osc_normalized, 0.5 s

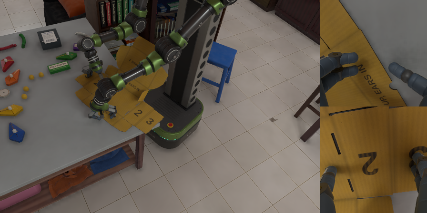R 538 -196 766, 1 -1 -100, 1 -100 1, 126, tips 0 -75 146, 12 74 147, -12 74 147. L 681 52 764, -17 11 -98, 82 -54 -21, 46, tips 0 32 129, 12 -31 131, -12 -31 131. Base. Camera 1152 743 1886, -51 -38 -77, -68 73 9

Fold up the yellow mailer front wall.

[0.001, -0.001, -0.023, -0.015, -0.002, -0.009, -0.85, 0.000, 0.000, 0.000, 0.000, 0.000, 0.000, 0.000, 0.010, 0.004, -0.126, 0.024, -0.060, -0.001, -0.002, 0.046, 0.28, 0.000, 0.000, 0.000, 0.000, 0.000, 0.000, 0.000, 0.000, 0.000, 0.000, 0.000, 0.000]
